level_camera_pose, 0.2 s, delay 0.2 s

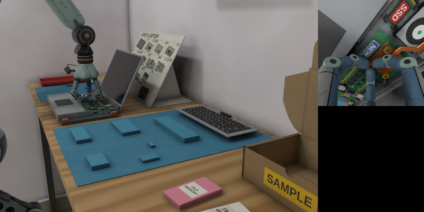R -284 322 1192, -1 100 0, 82 1 58, 9, tips 0 -13 131, 11 6 132, -12 6 133. Base. Camera 345, 0 28 96, 100 2 0
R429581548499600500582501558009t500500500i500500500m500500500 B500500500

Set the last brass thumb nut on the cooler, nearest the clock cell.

R429580548499600500582501558017t500496500i503502500m497502500
